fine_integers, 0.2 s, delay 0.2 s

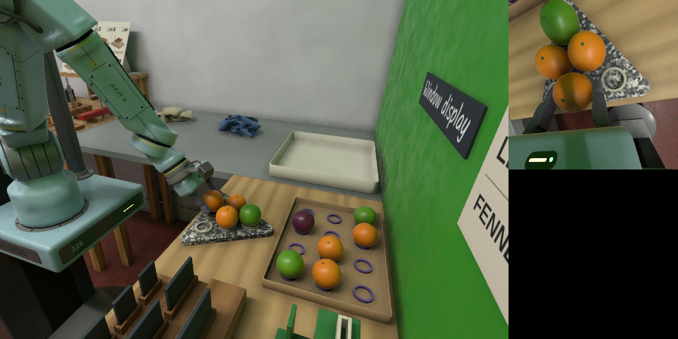R 497 63 56, 57 6 -82, -6 -99 -11, 51. Base. Camera 773 -408 426, -29 85 -45, 94 33 2
49729,6340,5564,-29138,1312,-9051,5104,0,0,0

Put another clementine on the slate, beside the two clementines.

49902,6345,3933,-29128,1306,-9060,5034,7,0,0
